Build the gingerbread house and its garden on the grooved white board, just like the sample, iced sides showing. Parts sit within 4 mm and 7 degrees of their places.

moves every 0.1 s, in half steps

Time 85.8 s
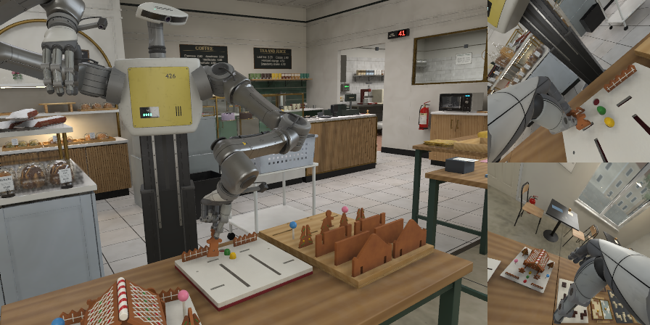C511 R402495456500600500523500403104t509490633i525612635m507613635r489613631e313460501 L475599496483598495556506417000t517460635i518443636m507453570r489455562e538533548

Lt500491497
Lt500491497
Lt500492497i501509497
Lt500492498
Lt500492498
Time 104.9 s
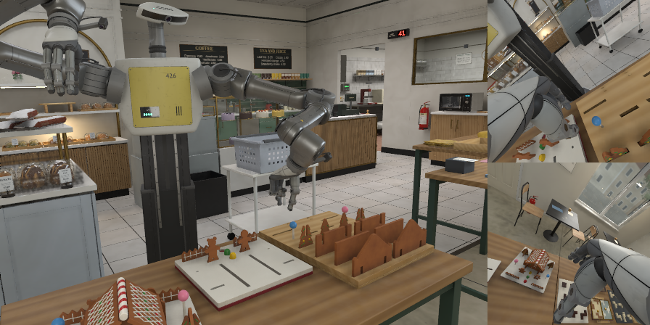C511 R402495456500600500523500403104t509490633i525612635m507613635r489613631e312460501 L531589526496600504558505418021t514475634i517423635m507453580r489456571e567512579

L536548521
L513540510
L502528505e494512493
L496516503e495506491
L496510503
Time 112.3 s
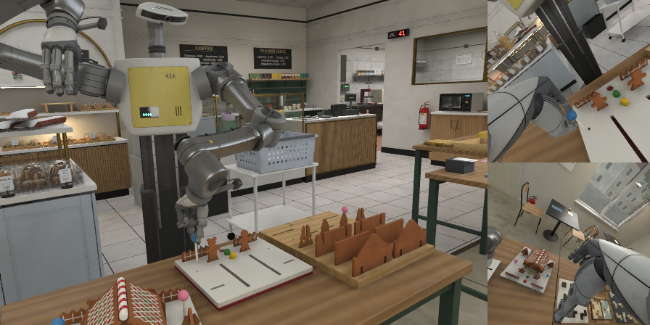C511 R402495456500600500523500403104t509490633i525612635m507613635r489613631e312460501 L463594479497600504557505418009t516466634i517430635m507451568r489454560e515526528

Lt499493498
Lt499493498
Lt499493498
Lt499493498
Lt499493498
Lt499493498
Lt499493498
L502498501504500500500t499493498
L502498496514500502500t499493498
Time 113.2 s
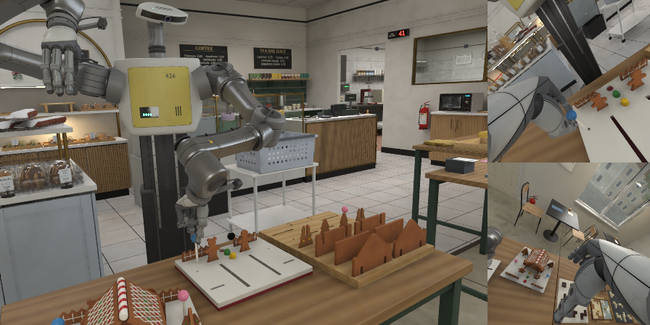C511 R402495456500600500523500403104t509490633i525612635m507613635r489613631e312460501 L463594479497600505557506418009t516466634i517430635m507451568r489454560e515526527

L501504494516500503500t499493498
L501516498510500502500t499493498
L501524503t499493498
L502524505t499493498
L502522505t499493498
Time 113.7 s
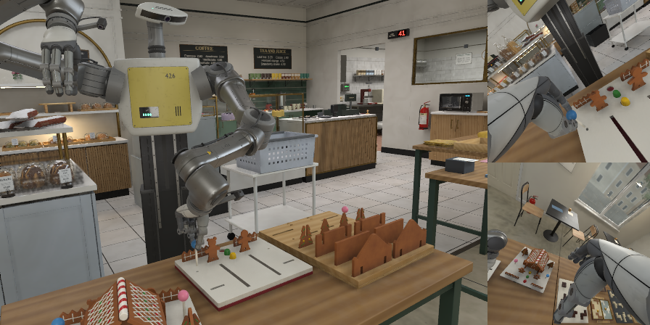C511 R402495456500600500523500403104t509490633i525612635m507613635r489613631e312460501 L463599478495599514557514419009t516466634i517430635m507451568r489454560e507527525

L503516504t499493498
L501510503t499493498
L499506502t499493498
L501504503t499493498
L503502504t499493498
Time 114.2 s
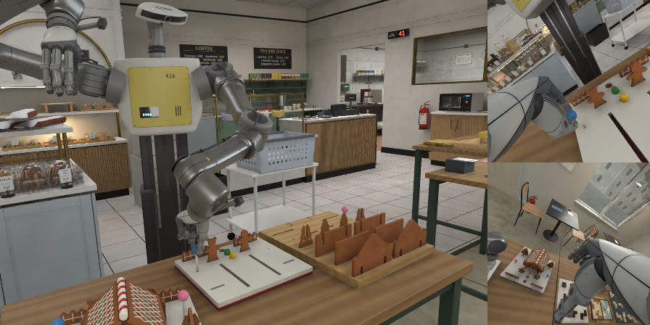C511 R402495456500600500523500403104t509490633i525612635m507613635r489613631e312460501 L463602478495599513557514419009t516466634i517430635m507451568r489454560e505528525

L503502504t499493498
L501504503t498493498
L500504504t498493498
Lt498493498
Lt498493498
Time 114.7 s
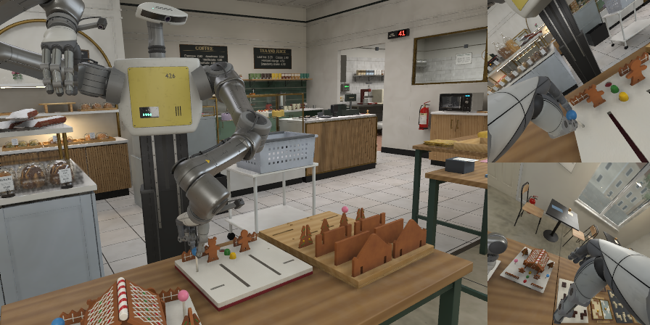C511 R402495456500600500523500403104t509490633i525612635m507613635r489613631e312460501 L463604478495599513557514419009t516466634i517430635m507451568r489454560e504529525

Lt498493498
Lt498493498
Lt498493498
L501498503t498493498
L501502503t498493498
L501506503t498493498
L503506504t498493498
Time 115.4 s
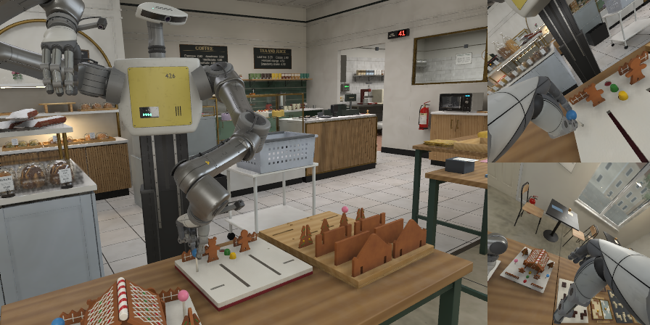C511 R402495456500600500523500403104t509490633i525612635m507613635r489613631e312460501 L463605478495599513557514419009t516466634i517430635m507451568r489454560e504529525

L502504505t498493498
Lt498493498
Lt499494499i501507499
L501498503t499498499i500502499
Lt500500499i500499500
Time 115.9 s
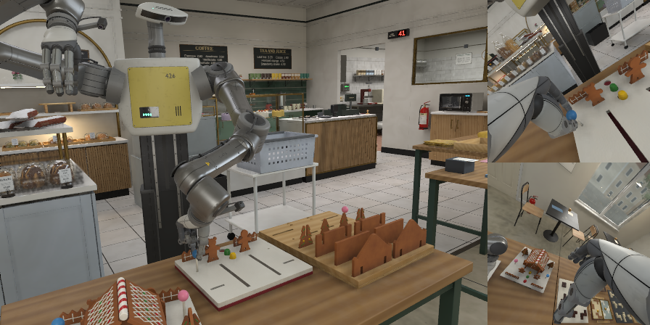C511 R402495456500600500523500403104t509490633i525612635m507613635r489613631e312460501 L463605478495599513557514419010t516466634i517430635m507451568r489454560e503530525

Lt500501500
hold
hold
Lt500502500i500498500
hold
Li500498500
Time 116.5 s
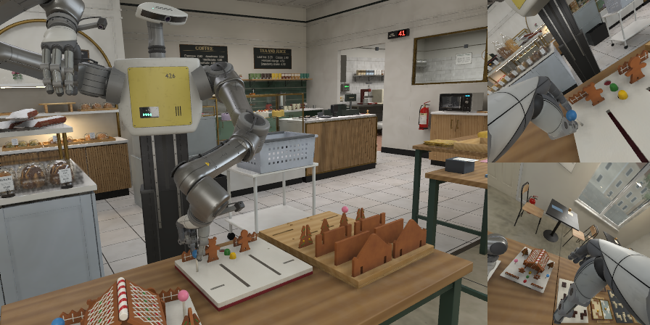C511 R402495456500600500523500403104t509490633i525612635m507613635r489613631e312460501 L463605478495599513557514419013t515469634i517427635m507451568r489454560e503530525

Lt500503500m500501505r500502505
Lm500501506r500503507
Lt499504500i499499500m500500506r500503507
Li500499500m500500503r500501506
L500492504t500504500i500497500m500500502
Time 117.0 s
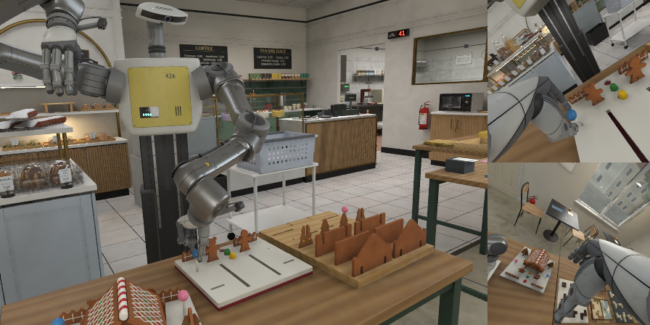C511 R402495456500600500523500403104t509490633i525612635m507613635r489613631e312460501 L463605478495599513557514419018t515473634i516425635m507452574r489457569e503530525

L500484504i500498500m500500502
L503478504m500500502e503484493
L504472502m500500502r500500501
L509460500m500500502
L515448505m500500502
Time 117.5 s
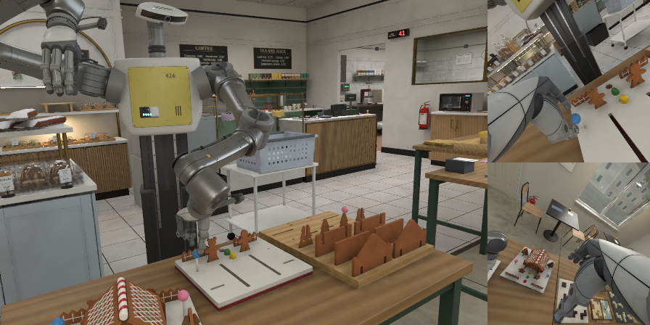C511 R402495456500600500523500403104t509490633i525612635m507613635r489613631e312460501 L464599477495599513557513419021t514475634i516423635m507453577r489457571e507526525

L544444525500498500500m500500502
L575450546500494500500m500500502
L596462563500490500500e616488559
L605472569499486502500e614486569
L605480573499482502500
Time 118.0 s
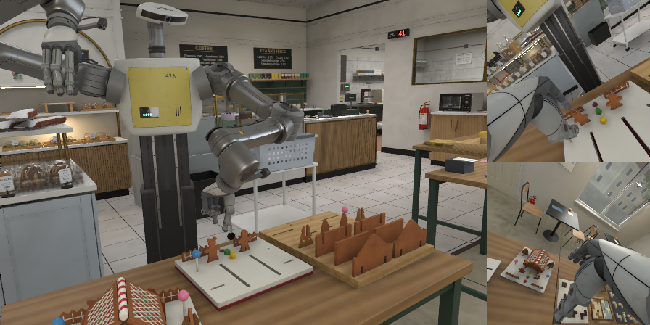C511 R402495456500600500523500403104t509490633i525612635m507613635r489613631e312460501 L483588489495599511562512422021t514475634i516423635m507453580r489457571e534522537

L605484573500480500500
L605488573500478500500
L603492573500476500500
L604494575500476500500e573472594
L604494575498478499500
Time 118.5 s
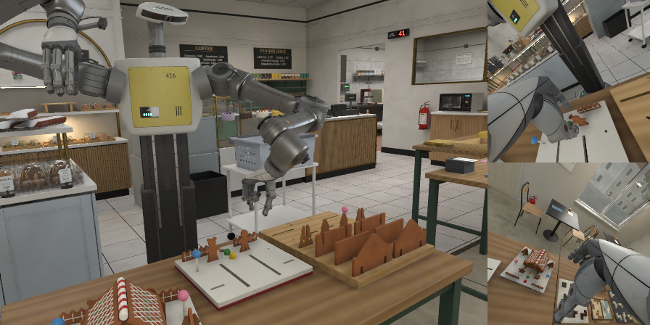C511 R402495456500600500523500403104t509490633i525612635m507613635r489613631e312460501 L510585508493599508577511437021t514475634i516423635m507453580r489457571e558517564

L603496573499478497500
L601496572499476497500
L600498573498476499500
L600500573498478499500
L600502573499478497500e524456575
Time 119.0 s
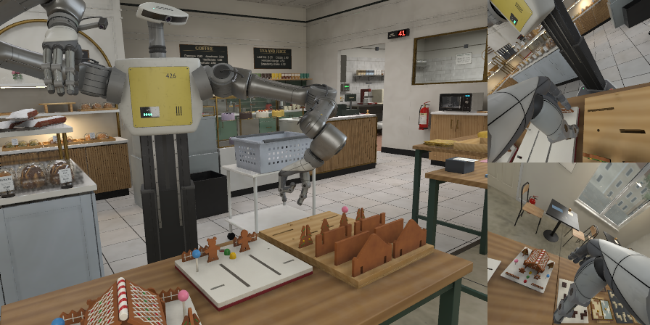C511 R402495456500600500523500403104t509490633i525612635m507613635r489613631e312460501 L538584527493600504588508454021t514475634i516423635m507453580r489457571e571507591

L598502573499478497500e519456568
L601504572499478497500e513458561
L600508573499478497500
L598510573499478497500
L598512573499480497500
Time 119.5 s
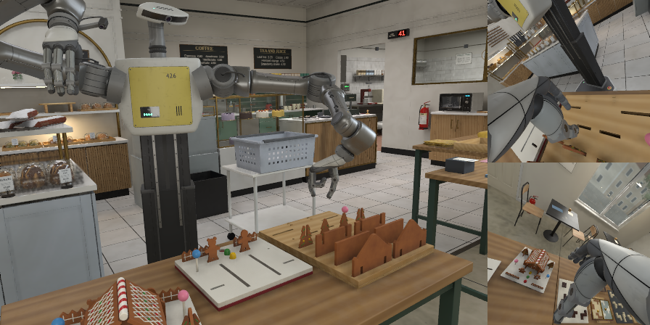C511 R402495456500600500523500403104t509490633i525612635m507613635r489613631e313460501 L562586544494600502596506472021t514475634i516423635m507453580r489457571e574496608

L597518572499484497500
L593524570501488498500
L575530557501492498500
L555536543
L530534525
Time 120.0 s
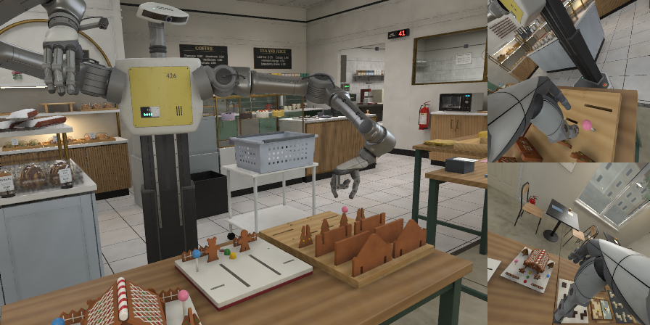C511 R403495456500600500523500403104t509490633i525612635m507613635r489613631e313460501 L586593561494600501598506483021t514475634i516423635m507453580r489457571e574498613

L510528511501500498500
L498520504
L496512503
L496504503
hold
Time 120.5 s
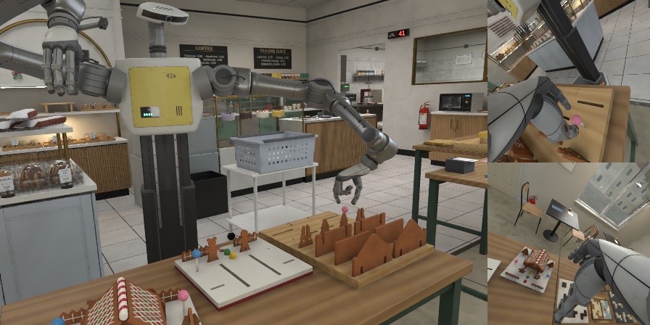C511 R402495456500600500523500403104t509490633i525612635m507613635r489613631e312460501 L589599564495600501598505484021t514475634i516423635m507453580r489457571e573502612

L497498501
hold
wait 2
L496496500
L494496499
hold
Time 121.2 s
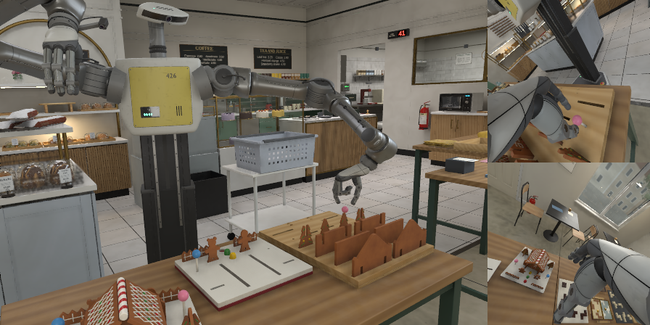C511 R402495456500600500523500403104t509490633i525612635m507613635r489613631e313460501 L588599563495600501598505483021t514475634i516423635m507453580r489457571e573502612

Le500496491
Re504508495
hold
hold
hold
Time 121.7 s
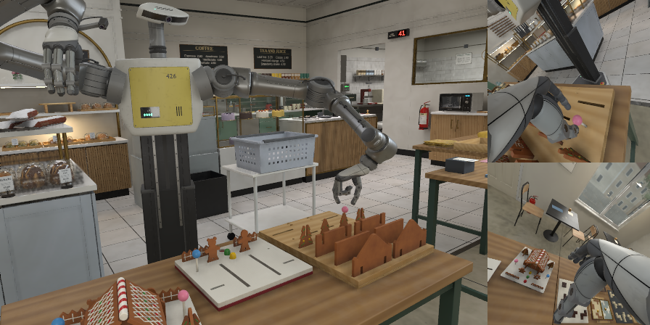C511 R402495456500600500523500403104t509490633i525612635m507613635r489613631e313461501 L589599564495600501598505483021t514475634i516423635m507453580r489457571e574501612

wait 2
L495506502
L495516502497500501500
L496524503
L497524501
L497520501
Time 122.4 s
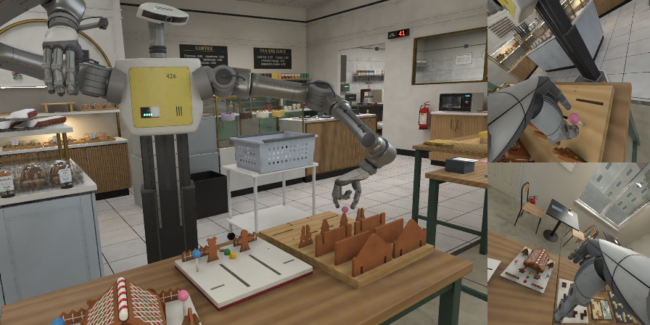C511 R402495456500600500523500403104t509490633i525612635m507613635r489613631e313461501 L588604563494600500598506483021t514475634i516423635m507453580r489457571e573505611

L496512503t500499500i500501500
L496504503t501496500i500505500
hold
Lt501496500i500505500
Lt501497500i500505500
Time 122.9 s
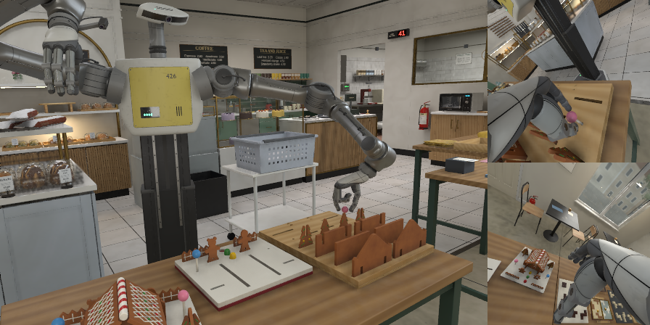C511 R402495456500600500523500403104t509490633i525612635m507613635r489613631e313461501 L588606564494600500598506483016t515472634i516428635m507453580r489457571e573506611

Lt500497500i500505500
Lt500497500i500505500
Lt500497500i500505500
Li500504499
Lt500494498i501507497m500500498r500499497
